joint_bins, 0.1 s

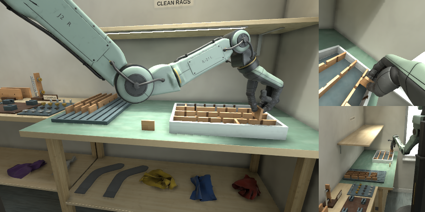R joints 4 36 78 -9 -77 22, 810 -53 112, 6 8 -100, 91 -41 2, 4, tips 20 44 148, 30 67 150, 8 67 150, -13 46 71. Torso joints 620. Base. Camera 255 -464 295, 35 89 -28, 93 -37 -2

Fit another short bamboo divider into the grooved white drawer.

128 133 118 123 130 136 0 128 128 128 128 128 128 128 128 128 128 128 128 128 128 128 128
